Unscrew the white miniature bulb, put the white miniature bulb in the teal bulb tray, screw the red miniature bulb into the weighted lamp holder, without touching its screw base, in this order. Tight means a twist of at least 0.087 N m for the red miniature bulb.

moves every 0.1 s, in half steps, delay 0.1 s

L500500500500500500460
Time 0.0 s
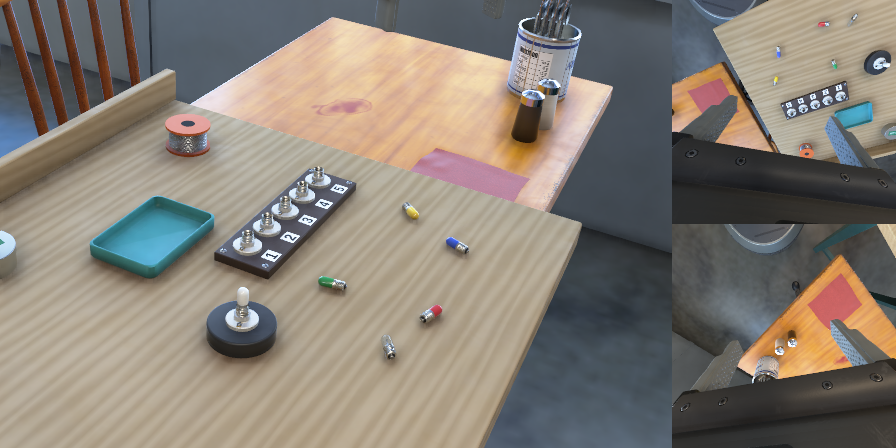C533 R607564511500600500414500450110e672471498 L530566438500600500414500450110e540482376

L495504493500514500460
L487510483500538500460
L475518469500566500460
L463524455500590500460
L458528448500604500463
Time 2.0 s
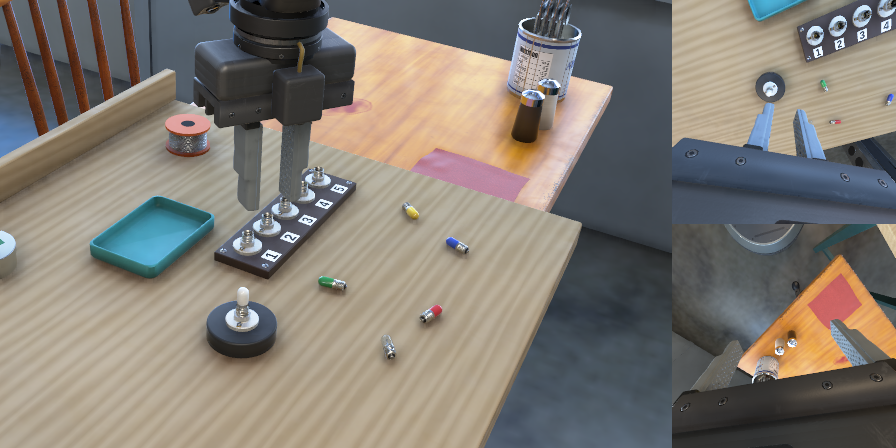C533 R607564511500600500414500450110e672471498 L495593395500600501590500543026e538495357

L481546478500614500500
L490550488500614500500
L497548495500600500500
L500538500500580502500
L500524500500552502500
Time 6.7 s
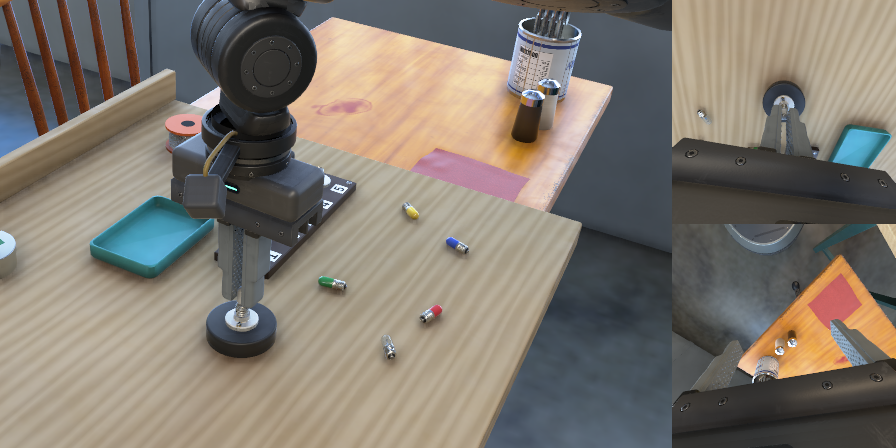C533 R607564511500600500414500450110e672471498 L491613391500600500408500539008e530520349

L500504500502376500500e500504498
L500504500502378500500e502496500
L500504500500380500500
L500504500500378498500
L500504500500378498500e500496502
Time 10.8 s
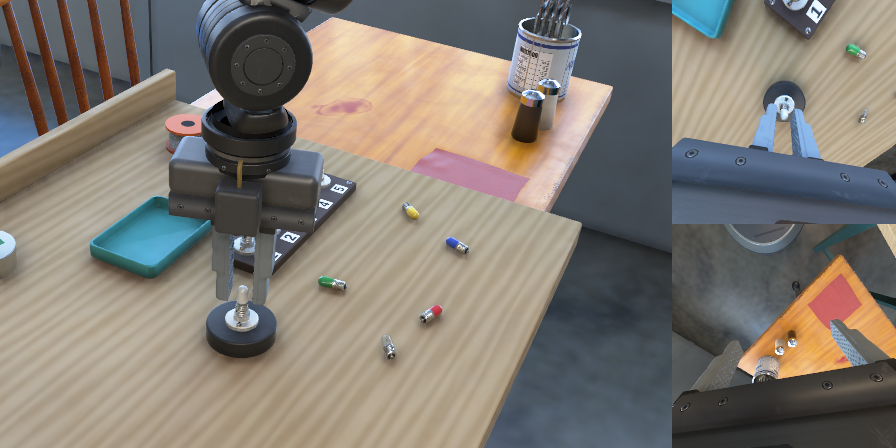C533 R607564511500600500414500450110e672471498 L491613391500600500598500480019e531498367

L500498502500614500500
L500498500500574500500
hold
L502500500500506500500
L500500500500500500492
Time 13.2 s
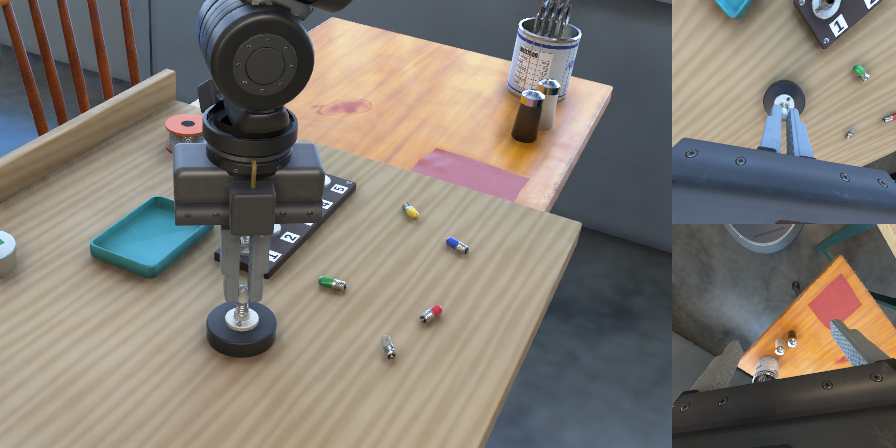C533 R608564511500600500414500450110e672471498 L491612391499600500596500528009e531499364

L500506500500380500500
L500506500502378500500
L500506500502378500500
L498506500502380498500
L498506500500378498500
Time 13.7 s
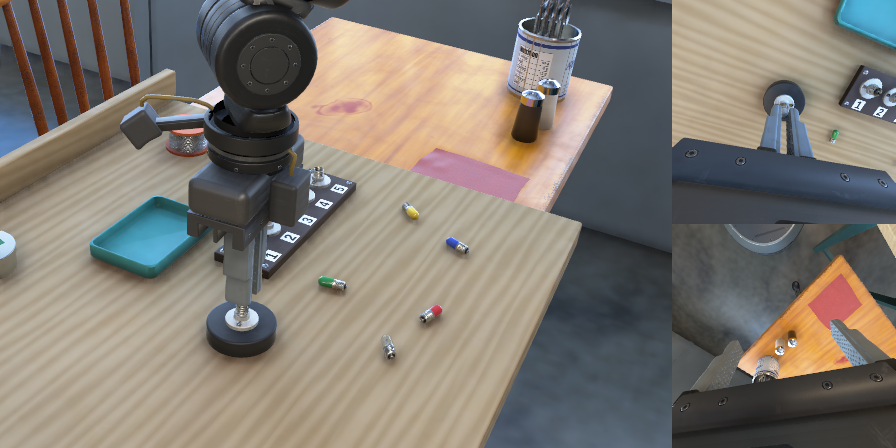C533 R608564511500600500414500450110e672471498 L491612391499600500525500597009e531505358

L498506500500376500500
L500506500500378500500
L500506500500380500500
L500506500500380500500
L500506500500378500500
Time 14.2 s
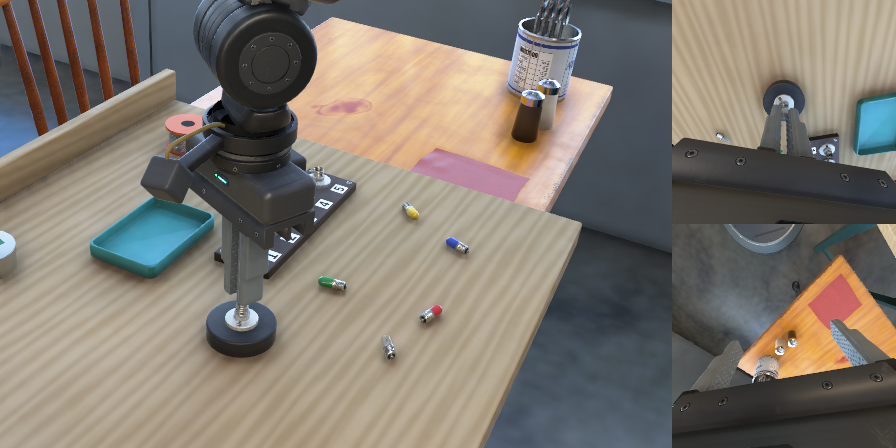C533 R608564511500600500414500450110e672471498 L491612391499600500429500570009e530511353

L500506500502378500500
L500506498502380498500
L500506498502380498500
L500506498500378498500
L500506500500378500500
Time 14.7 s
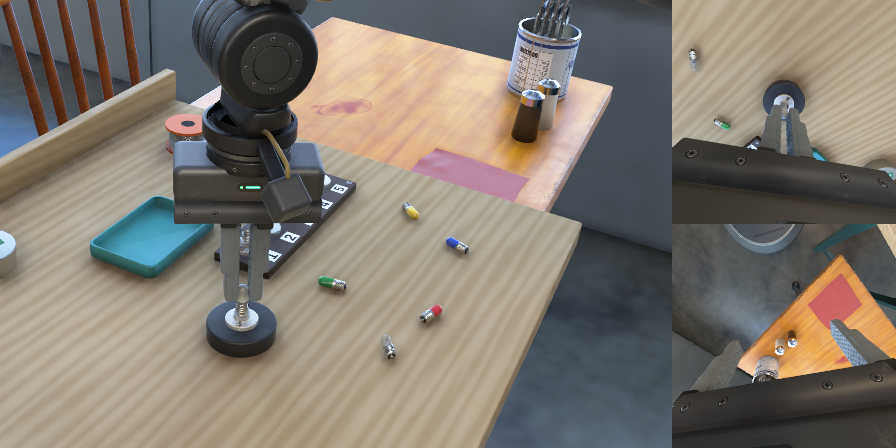C533 R608564511500600500414500450110e672471498 L491612391499600501403500474009e530516350

L500506498500380498500
L500506498500378498500
L500506498500378498500
L500504498500378500500
L500504498500386500511
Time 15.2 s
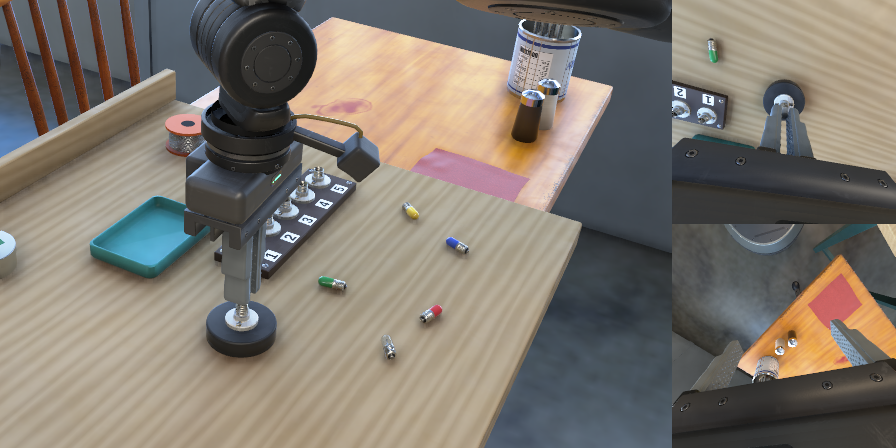C533 R608564511500600500414500450110e672471498 L491612391500600500473500404009e530521348

L500502500500424500500
L500502500500466500500
L500502500
hold
hold
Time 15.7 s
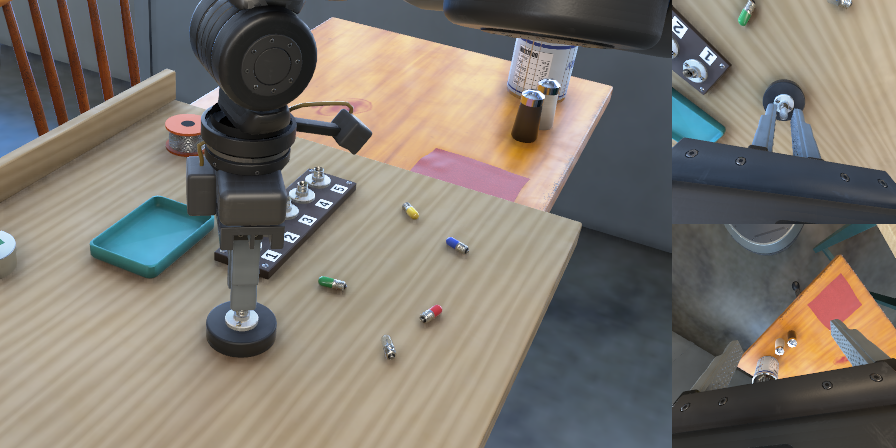C533 R607564511500600500414500450110e672471498 L491612391499600500518500402020e529523347

hold
hold
L500500500500546500500
L500500500500594500500
L502498500500620500500e503478509
L502498500500620500500
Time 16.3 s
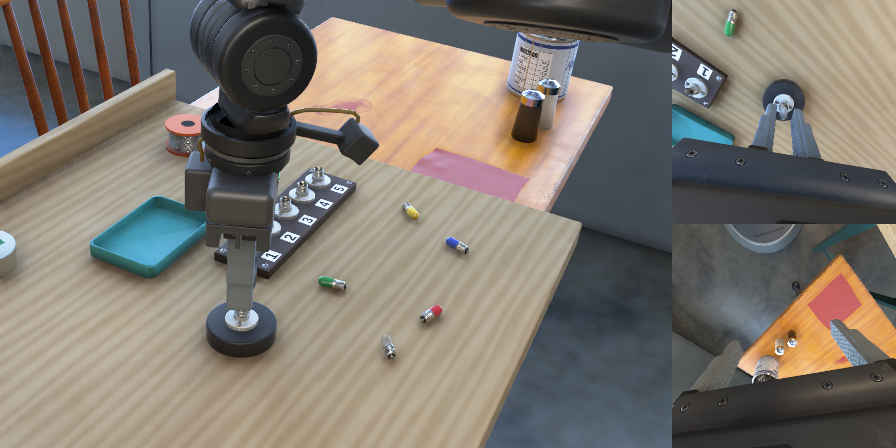C533 R607564511500600500414500450110e672471498 L491612391499600500488500401020e530522347

L502498500498622500500
L500500500498622500500
L500500502500622500500
L500498500500620500500
L500498500500620500500
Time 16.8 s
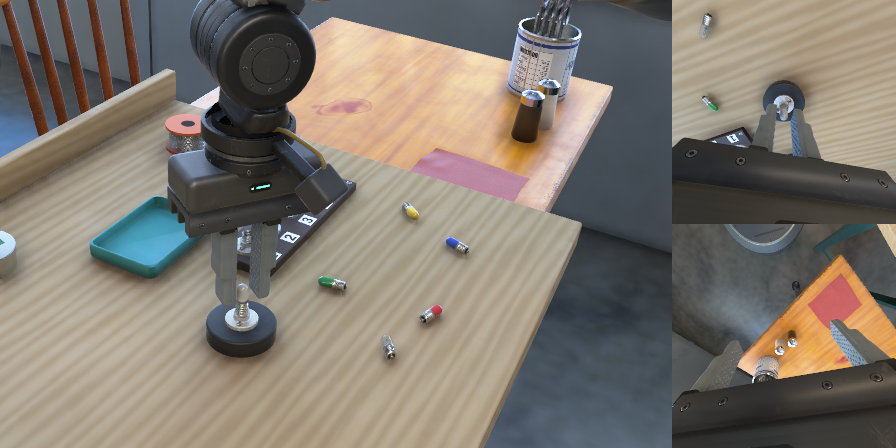C533 R607564511500600500414500450110e672471498 L491612391500600500408500460020e530517350

L500500500500622502500
L500500500500622502500
L502498500500622500500
L502498500500622500500
L500498500500622500500
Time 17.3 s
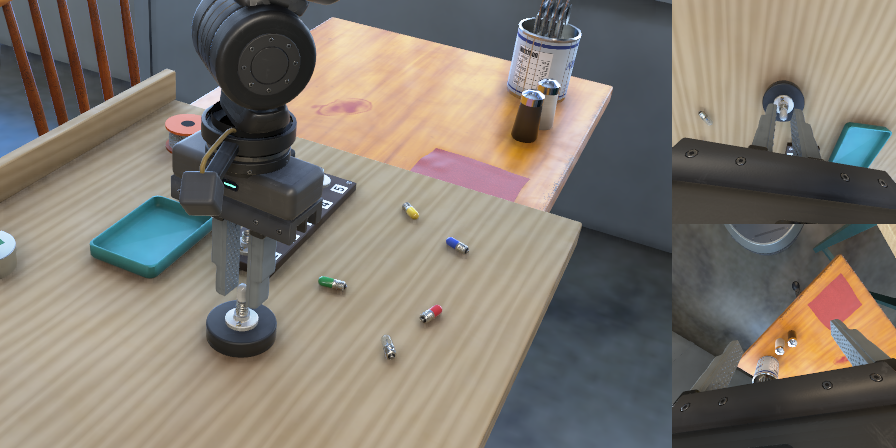C533 R607564511500600500414500450110e672471498 L491612391500600500419500559020e530512352

L500500500500620500500
L502500502500620500500e502472523
L502498500500620500500
L500498500500622500500
L500498500500620500500
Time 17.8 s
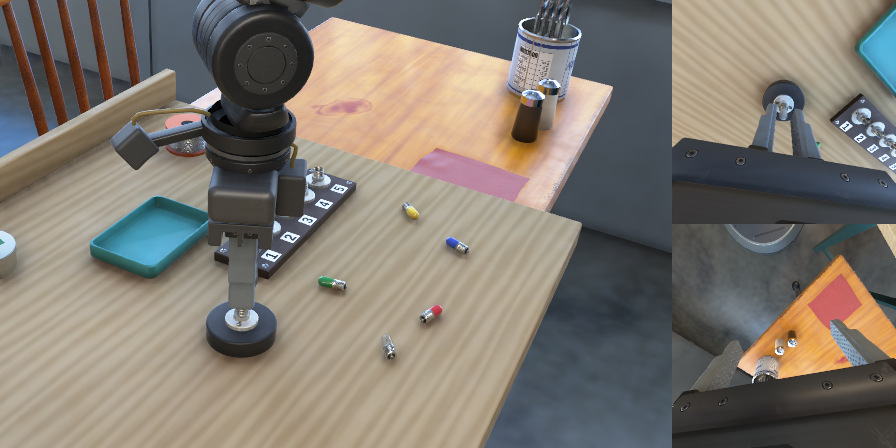C533 R607564511500600500414500450110e672472498 L491612391500600500510500599020e531506357

L500500500500622500500
L500500500500624500500
L500500500502622500500
L500498500502620500500
L502498500500622500500
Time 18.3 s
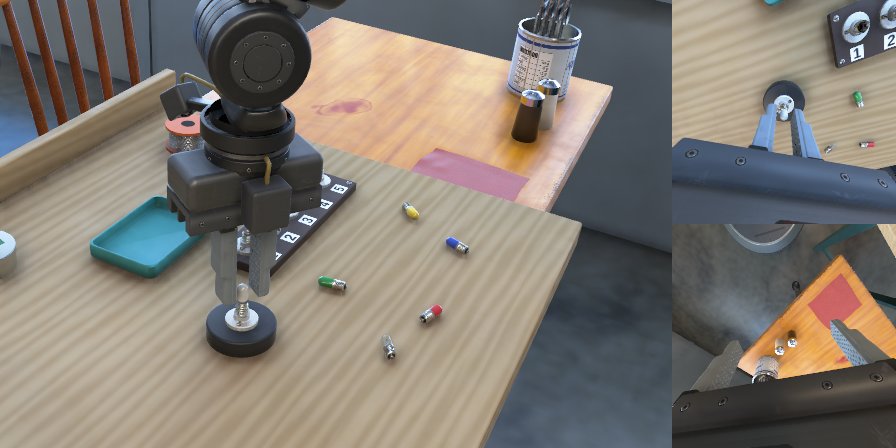C533 R607564511500600500414500450110e672472498 L491612391500600500591500542020e531501363

L502498500500620502500
L502500500500620500500
L500498500500622500500
L500498500500612500500
L500498502500576500500
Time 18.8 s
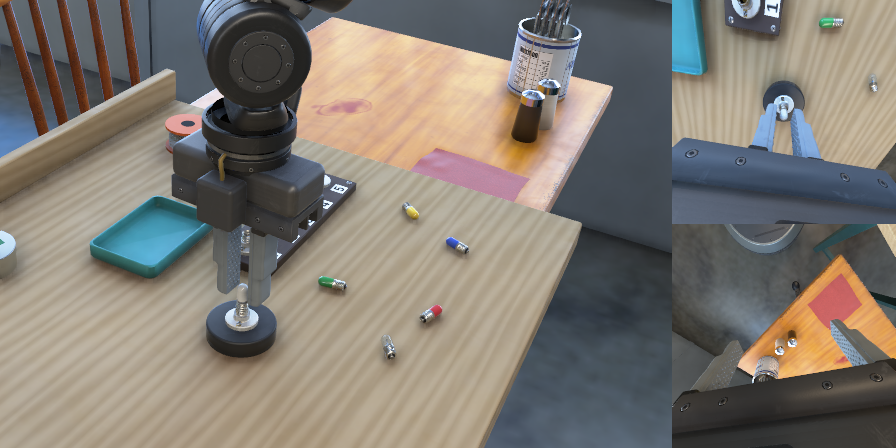C533 R607564511500600500414500450110e672472498 L491612391500600500582500443020e531496370

hold
L500500500
L500500500500500500492
hold
hold
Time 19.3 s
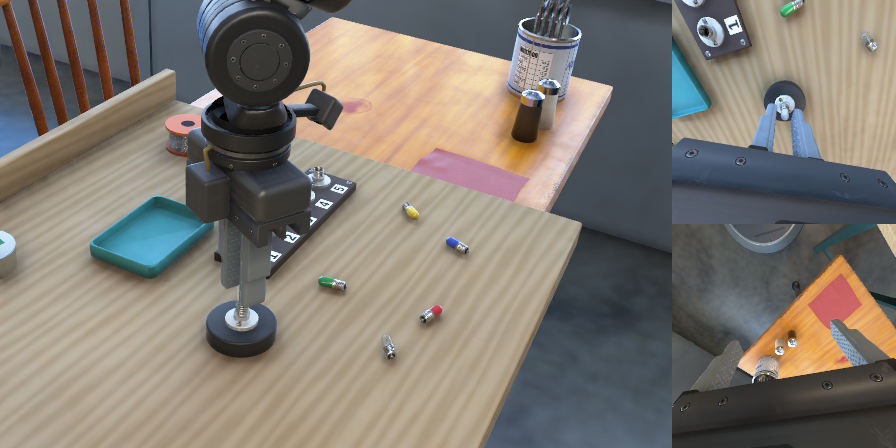C533 R607564511500600500414500450110e672472498 L491612391500600500558500419017e531495372

L500500500500500500496
hold
L500500500500500500497
hold
L500500500500498500497
hold
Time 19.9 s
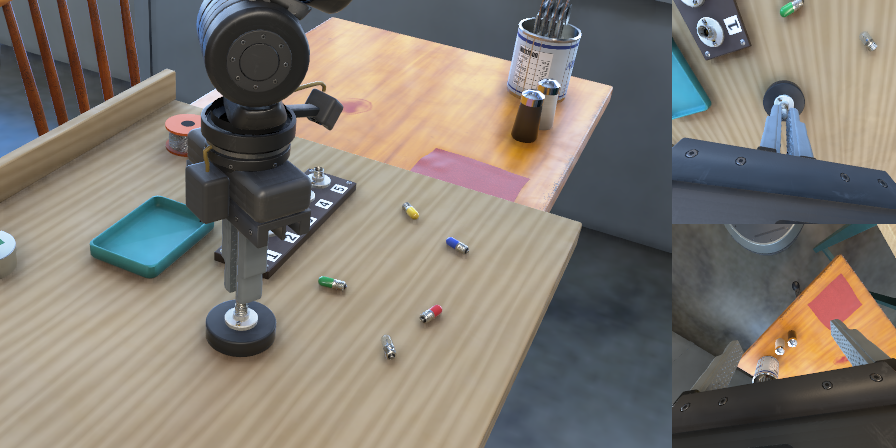C533 R607564511500600500414500450110e672472498 L491612391500600500558500419008e531495372

hold
L500500500500454500500
L500502500500408500500
L500504500502382500500
L500506500500380500500
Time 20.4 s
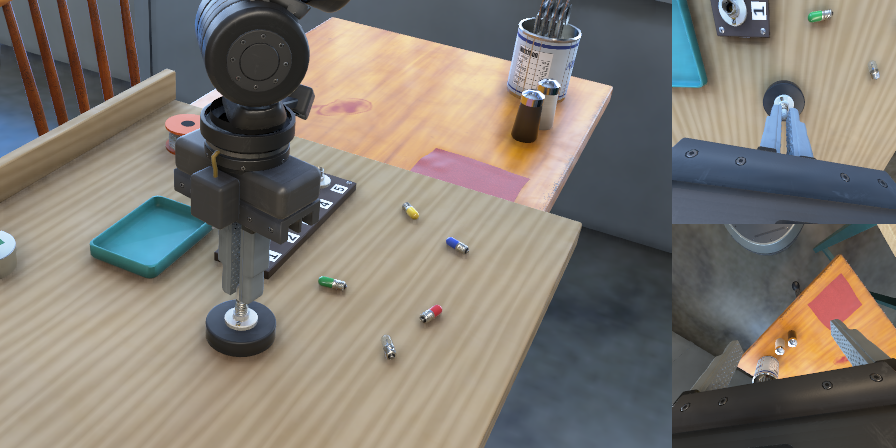C533 R607564511500600500414500450110e672472498 L491612391500600500585500448008e531496370

L502506500500380500500
L502506500500380500500
L502506500500378500500
L502506498500380500500e496522479
L502506498500378498500
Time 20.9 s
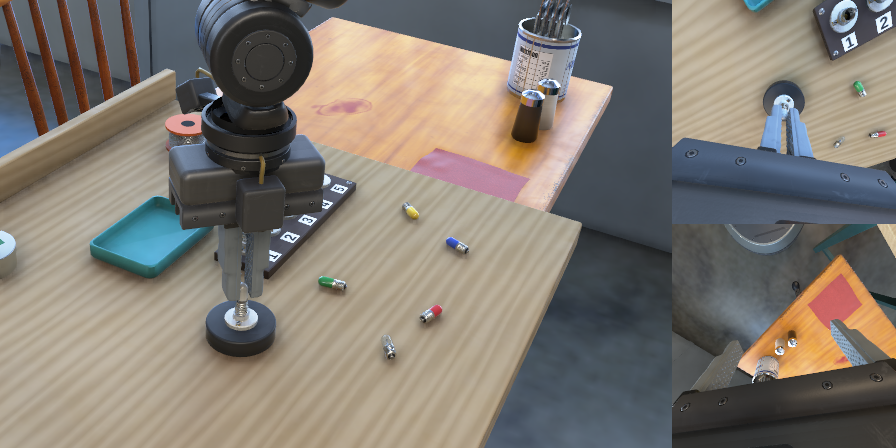C533 R608564511500600500414500450110e672472498 L491612391500600500589500547008e531501363

L502506498500378498500
L502506500500378498500
L502506500500376500500
L502506500500378500500
L502506500500378500500
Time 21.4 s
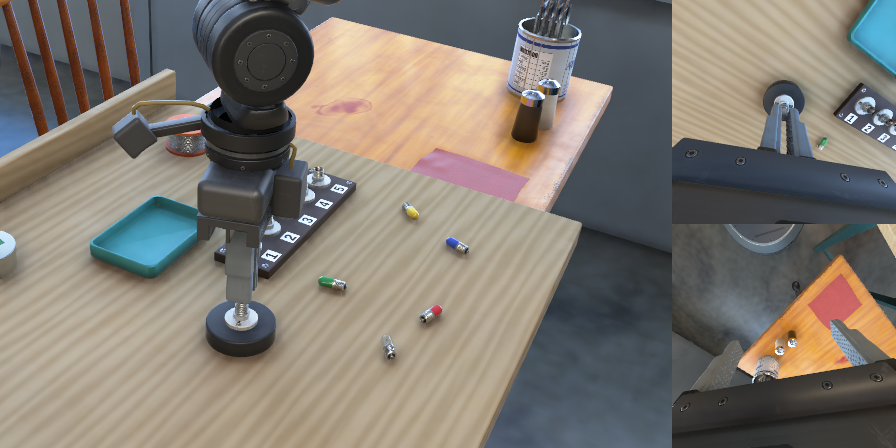C533 R608564511500600500414500450110e672471498 L491612391500600500504500600008e531506357

L502506500500378498500
L502506500502378498500
L502506500502378498500
L502506500500378500500
L502506500500378500500
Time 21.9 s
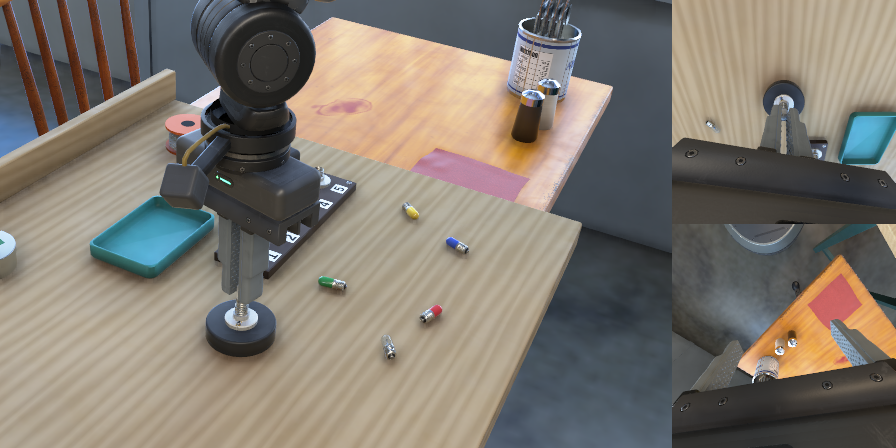C533 R608564511500600500414500450110e672471498 L491612391500600501416499554008e530512352

L502506500500378498500
L502506500500378498500
L502506500500378498500
L502506500500378500500
L500506500500376500500
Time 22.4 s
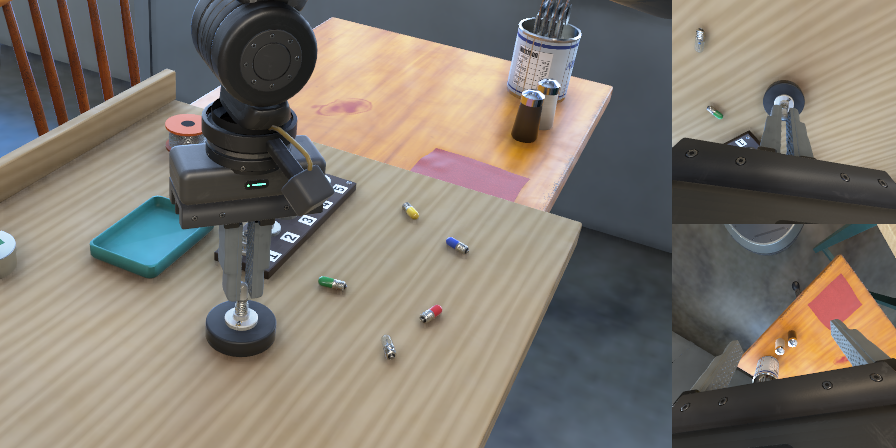C533 R608564511500600500414500450110e672471498 L491612391500600500411500455008e530518349

L500506500500378498500
L500504500502378498500
L500504500502380500500
L500502500500388500511
L500502500500426500500
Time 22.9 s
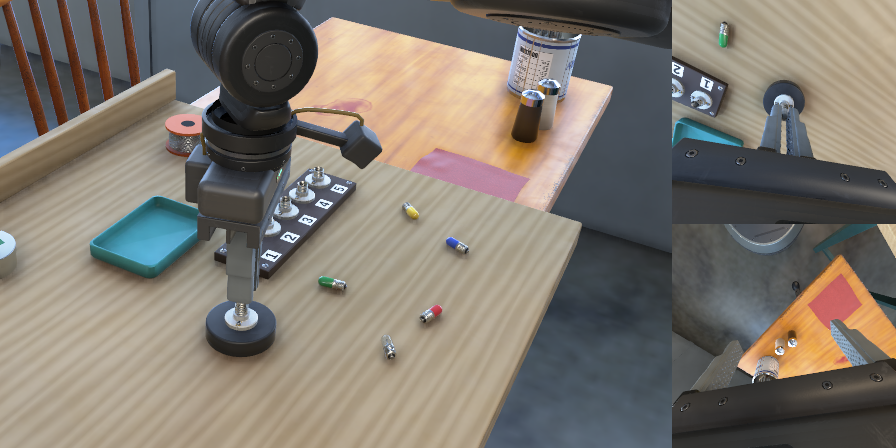C533 R608564511500600500414500450110e672471498 L491612391500600500493500400008e530522347

L500502500500466500500
hold
hold
hold
L502498500500546500500
L500498500500592500500
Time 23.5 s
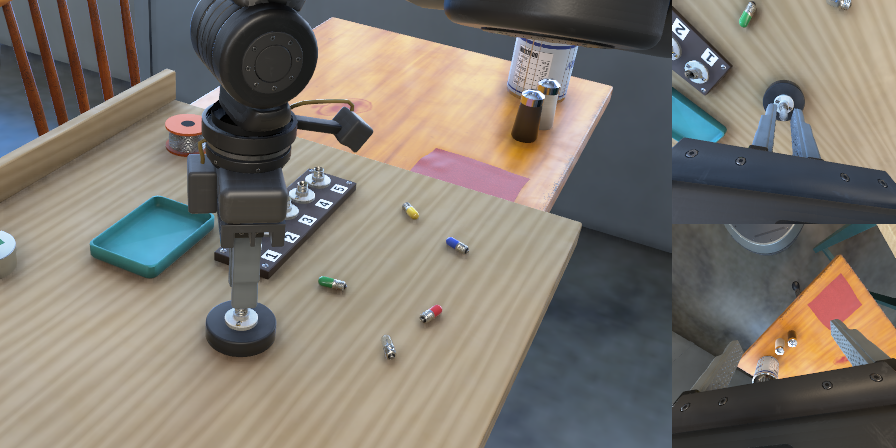C533 R607564511500600500414500450110e672471498 L491612391500600500517500402019e529524347

L500500500500618500500e503478509
L500500500500620500500
L502498500500622500500
L502498500500624500500
L500500500500622502500
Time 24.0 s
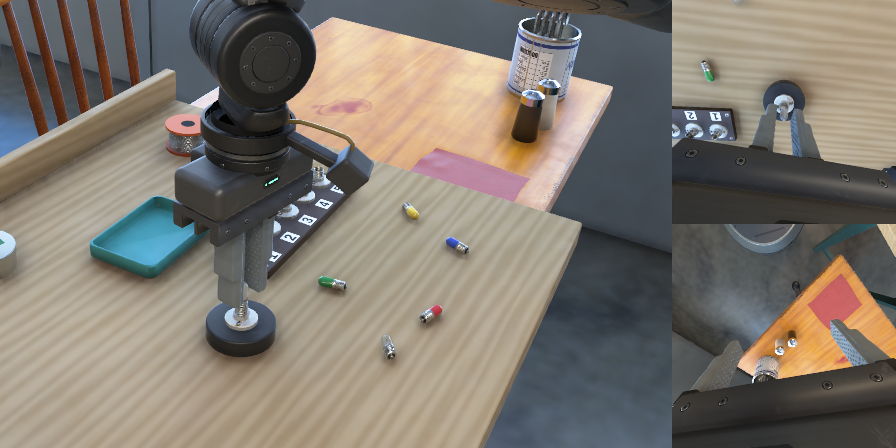C533 R607564511500600500414500450110e672472498 L491612391500600500432500426019e530519349

L500500500500620502500
L500498500500620500500
L500498500500622500500
L500498500500622500500
L500500500500622502500
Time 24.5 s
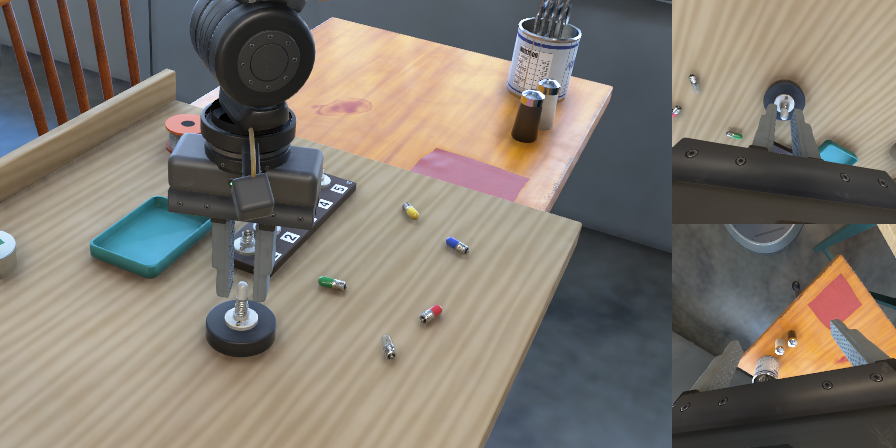C533 R607564511500600500414500450110e672472498 L491612391500600500402500521019e530514351

L500500500500622502500
L500498500500620500500
L502498500500620500500
L502498500500620500500
L502500500500622502500
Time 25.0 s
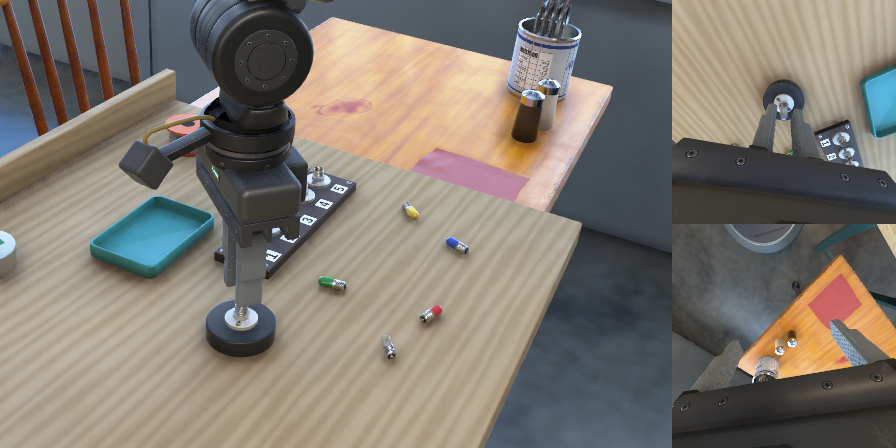C533 R607564511500600500414500450110e672472498 L491612391500600500468500595019e531509355

L500500500500622500500
L500500500500622500500
L500498500500622500500
L500498500500622500500e501472529
L500498500502622500500
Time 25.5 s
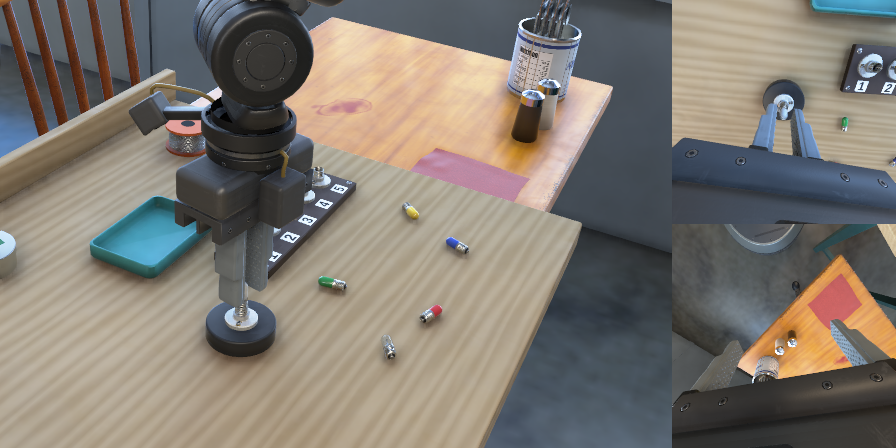C533 R607564511500600500414500450110e672472498 L491612391500600500566500575019e531503360

L500500500502622500500
L502500500500620500500
L500498500500622500500
L500498500500622500500
L500498500500622500500
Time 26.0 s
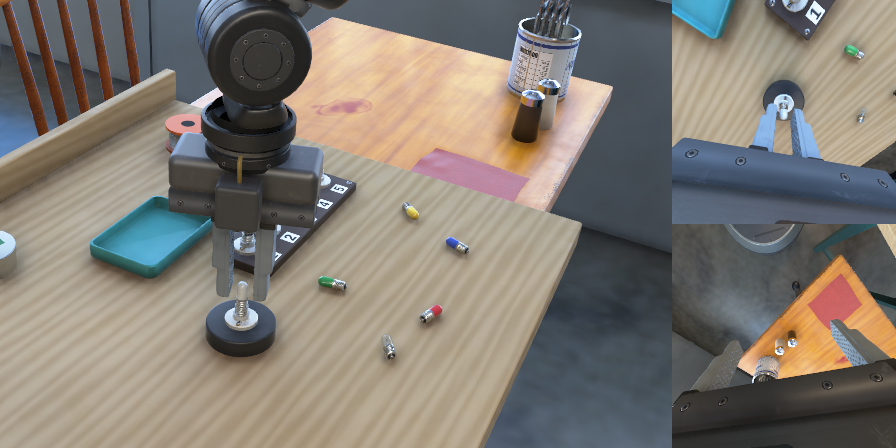C533 R607564511500600500414500450110e672471498 L491612391500600500598500481019e531498367

L502500500500614500500
L502500500500574500500
L502500500500532500500
hold
L500498500502500500492
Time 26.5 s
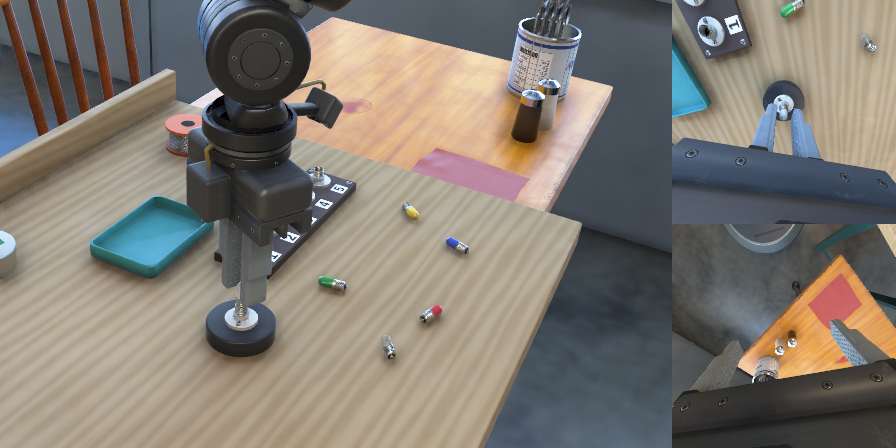C533 R607564511500600500414500450110e672471498 L491612391500600500559500419019e531494372

hold
hold
L500500500498500500494
hold
L500500500500500500497
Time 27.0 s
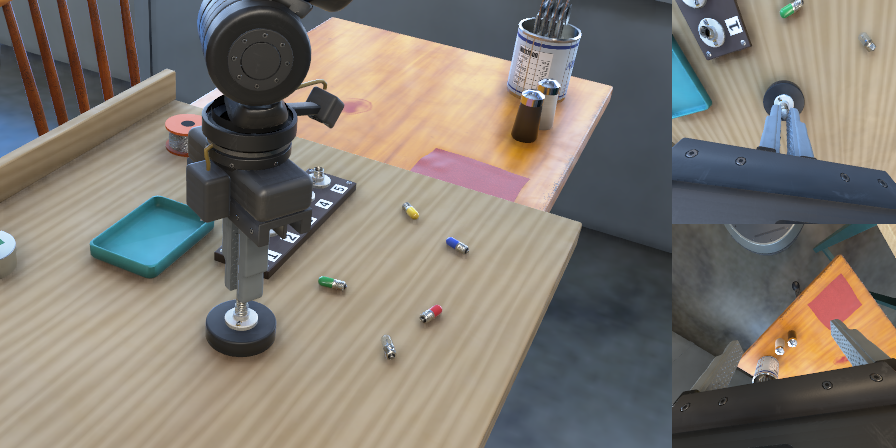C533 R607564511500600500414500450110e672471498 L491611391500600500558500419009e532494372

hold
L500500500500500500497
L500500500500500500497
hold
hold
hold
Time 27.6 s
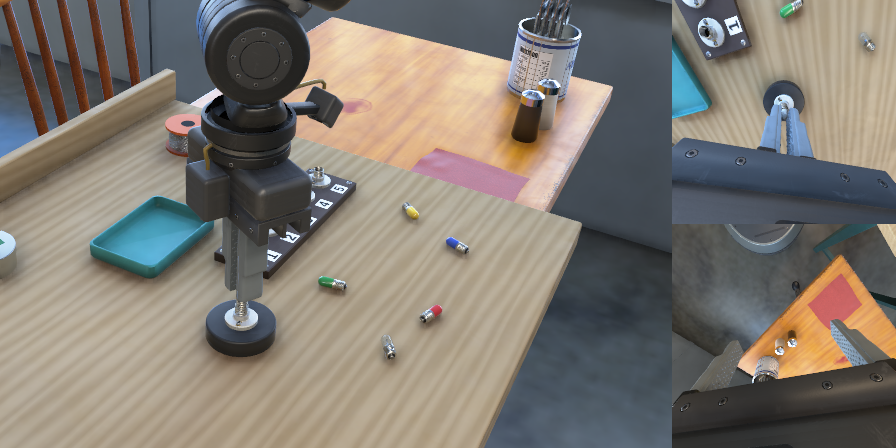C533 R607564511500600500414500450110e672471498 L491611391500600500558500419009e532494372

L500502500500454500500
L500504500500406500500
L500504500500380500500
L500506500500378500500
L500506500500378500500
